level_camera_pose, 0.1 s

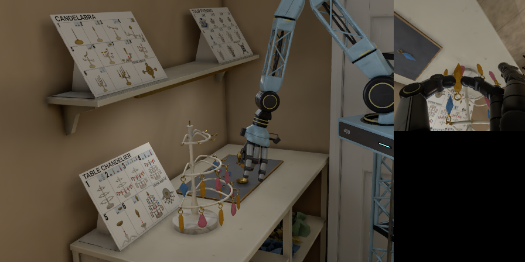R 162 605 1675, -33 94 -10, 20 -4 -98, 9, tips 0 -20 157, 30 95 176, 0 12 160, -30 95 176. Base. Camera 788, -1 26 97, 100 5 0
R540651669467594490520496402009t500500500i500500500m500500500r500500500 B500500500

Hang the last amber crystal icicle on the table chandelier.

R538651661467593485530495405000t500506497i500501500m500490495r500501500
